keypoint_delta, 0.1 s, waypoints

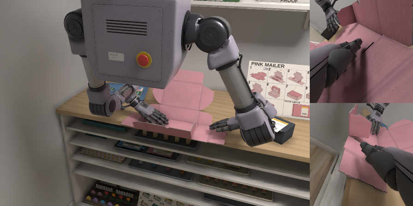R 366 723 1088, -12 99 6, -84 -13 52, 30, tips 56 104 74, 30 143 97, 5 153 102, -20 145 97, -44 122 85. L -23 762 1267, 21 98 2, -89 18 43, 29, tips 55 -104 74, 30 -143 97, 5 -153 102, -20 -145 97, -44 -120 88. Base. Camera 1593, 0 44 90, 100 -1 0

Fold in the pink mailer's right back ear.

R551502568497500502504502497t500501500i500499501m500500500r500500500l500500501 L502512495494497500469507513t500500500i498514513m500519517r500500500l500498497 B499501500
